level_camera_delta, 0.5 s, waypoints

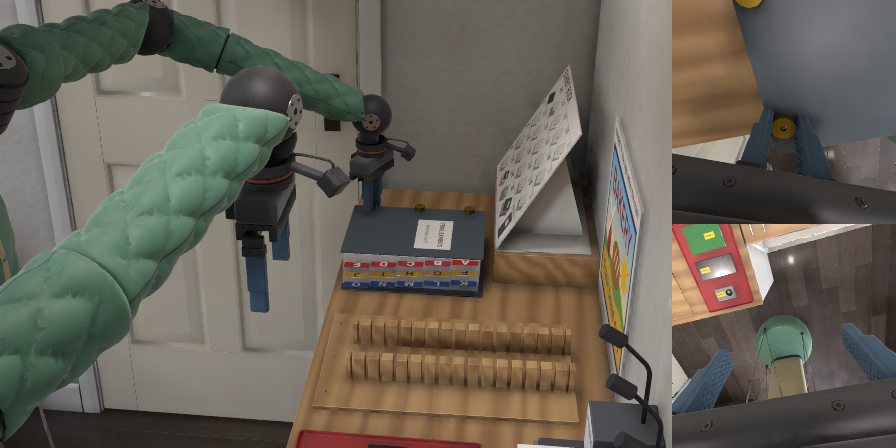R -90 594 1034, 0 100 0, -15 0 -99, 110. L 57 989 2032, 0 100 0, -56 0 -83, 23. Base. Camera 1081, -1 46 89, 100 2 0

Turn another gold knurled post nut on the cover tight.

R500500500 L500500499500518500477 B500500500
